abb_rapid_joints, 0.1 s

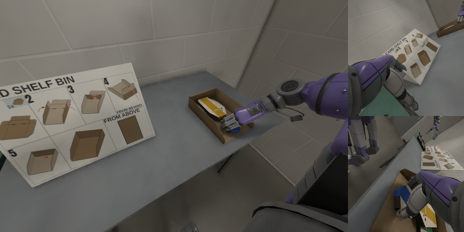R joints 101 117 -100 110 138 -51 -122, 288 -451 885, 37 -5 -93, 19 98 2, 66, tips 16 6 125, 21 87 126, 4 87 125, -13 87 121. L joints 88 110 -66 116 146 -42 -63, 400 359 1033, 24 -24 -94, -67 66 -34, 96, tips 15 10 123, 21 -102 125, 4 -104 125, -13 -104 121. Torso joints 408. Base. Head -34 46. Camera 161 -45 1289, 58 -39 -72, -56 -83 0
T_ROB_R: MoveAbsJ [101.1,116.9,-100.2,110.0,138.4,-51.1,-121.7], vmax, fine, tool0;
T_ROB_R: g_MoveTo 66.1;
T_ROB_R: Set_thumb [15.5,6.1,124.6];
T_ROB_R: Set_index [20.6,87.2,125.6];
T_ROB_R: Set_middle [3.6,87.4,125.5];
T_ROB_R: Set_ring [-13.0,86.9,121.4];
T_ROB_L: MoveAbsJ [87.7,109.7,-66.1,115.8,146.0,-42.0,-63.0], vmax, fine, tool0;
T_ROB_L: g_MoveTo 96.0;
T_ROB_L: Set_thumb [15.1,10.4,123.3];
T_ROB_L: Set_index [21.3,-102.3,125.4];
T_ROB_L: Set_middle [4.3,-104.0,124.8];
T_ROB_L: Set_ring [-12.8,-104.5,121.0];
Set_torso [407.7];
Set_base [0.0,0.0,0.0];
Set_head [-34.0,45.9];

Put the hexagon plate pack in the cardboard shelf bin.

T_ROB_R: MoveAbsJ [101.2,116.5,-101.4,109.8,138.5,-50.3,-122.6], vmax, fine, tool0;
T_ROB_R: g_MoveTo 51.5;
T_ROB_R: Set_thumb [15.2,39.1,119.6];
T_ROB_R: Set_index [20.9,67.6,123.5];
T_ROB_R: Set_middle [4.0,76.8,124.3];
T_ROB_R: Set_ring [-12.0,81.5,121.3];
T_ROB_L: Set_thumb [15.0,10.7,124.1];
T_ROB_L: Set_index [21.4,-104.1,125.4];
T_ROB_L: Set_middle [4.3,-103.8,124.8];
T_ROB_L: Set_ring [-12.7,-104.5,121.0];
Set_base [0.0,-0.1,0.0];
